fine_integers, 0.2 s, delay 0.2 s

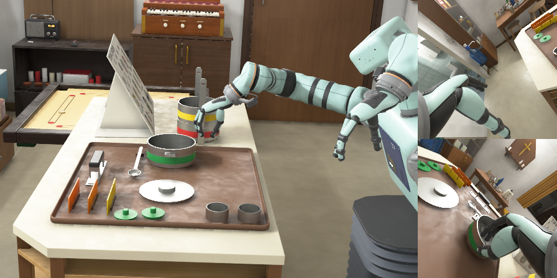R 656 -116 106, 13 0 -99, 99 2 13, 16, tips 13 25 104, 20 54 105, 5 54 106. L 387 430 267, 0 0 -100, -87 -50 0, 81, tips 13 10 103, 18 -89 104, 3 -90 105. Base. Camera 700 1485 640, -3 -95 -33, -100 1 5
65601,-11583,10569,21273,21784,1419,1642,1254,2482,10427,1990,5393,10547,527,5374,10553,38677,43049,26685,-27181,15659,12,8060,1269,1036,10330,1781,-8906,10425,344,-8956,10524,0,0,0

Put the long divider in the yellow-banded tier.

66228,-10088,9973,21606,21572,1331,1631,1296,2416,10456,1989,5432,10556,525,5379,10550,38666,43027,26697,-27188,15670,-7,8060,1269,1036,10330,1781,-8906,10425,344,-8956,10524,-6,-17,0
